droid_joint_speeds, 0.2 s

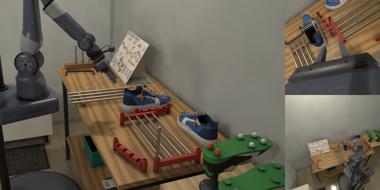R joints 36 13 121 12 11 -17, 391 -229 218, 49 -31 -81, -50 -87 3, 42. Torso joints 517. Base. Camera -379 -1466 765, 56 73 -39, 81 -59 5

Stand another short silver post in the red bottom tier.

[-0.78, -0.21, 0.23, -0.77, -0.02, 0.97, 0.62, 0.000, 0.000, 0.000, 0.00]
